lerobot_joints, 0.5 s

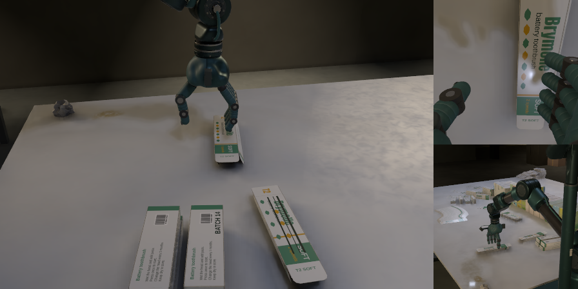R joints -10 50 77 -1 56 19, 683 115 72, -4 0 -100, 99 -15 -4, 80, tips 0 -50 145, 35 48 146, 12 48 146, -12 48 146, -35 48 146. Camera 555 -780 469, 15 88 -46, 98 -17 -2
{"j1.pos": -9.5, "j2.pos": 49.5, "j3.pos": 77.2, "j4.pos": -0.9, "j5.pos": 55.6, "j6.pos": 18.9, "grip.pos": 63, "thumb_x.pos": 0.0, "thumb_y.pos": -50.3, "thumb_z.pos": 144.8, "index_x.pos": 34.5, "index_y.pos": 47.6, "index_z.pos": 146.5, "middle_x.pos": 11.5, "middle_y.pos": 47.6, "middle_z.pos": 146.5, "ring_x.pos": -11.5, "ring_y.pos": 47.6, "ring_z.pos": 146.5, "little_x.pos": -34.5, "little_y.pos": 47.6, "little_z.pos": 146.5}

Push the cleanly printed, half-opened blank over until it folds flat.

{"j1.pos": -9.7, "j2.pos": 50.6, "j3.pos": 76.7, "j4.pos": -1.1, "j5.pos": 54.8, "j6.pos": 19.2, "grip.pos": 64, "thumb_x.pos": 0.0, "thumb_y.pos": -50.2, "thumb_z.pos": 144.7, "index_x.pos": 34.5, "index_y.pos": 48.0, "index_z.pos": 146.5, "middle_x.pos": 11.5, "middle_y.pos": 48.0, "middle_z.pos": 146.5, "ring_x.pos": -11.5, "ring_y.pos": 48.0, "ring_z.pos": 146.5, "little_x.pos": -34.5, "little_y.pos": 48.0, "little_z.pos": 146.5}
